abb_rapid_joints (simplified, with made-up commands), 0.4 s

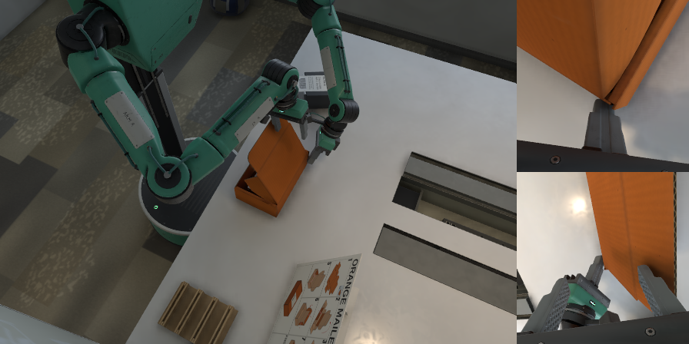R joints 69 27 -76 108 63 -97 -14, 555 -58 249, 18 1 -98, -98 -1 -18, 76. L joints 67 18 -97 65 108 -58 54, 609 0 50, -23 -46 -86, -34 86 -38, 0. Torso joints 865. Base. Camera 843 -704 1218, -27 43 -86, 87 49 -3
T_ROB_R: MoveAbsJ [69.4,26.6,-76.1,107.8,63.4,-96.8,-14.3], v10, fine, tool0;
T_ROB_R: g_MoveTo 75.5;
T_ROB_L: MoveAbsJ [67.1,17.8,-97.3,65.3,108.0,-58.4,53.5], v10, fine, tool0;
T_ROB_L: g_MoveTo 0.0;
Set_torso [865.3];
Set_base [0.0,0.0,0.0];

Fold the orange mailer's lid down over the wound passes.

T_ROB_R: MoveAbsJ [67.4,25.8,-76.5,103.4,65.4,-95.7,-17.1], v80, fine, tool0;
T_ROB_R: g_MoveTo 75.6;
T_ROB_L: MoveAbsJ [67.1,17.7,-97.3,65.2,108.0,-58.4,53.5], v10, fine, tool0;
Set_base [0.0,0.1,0.0];
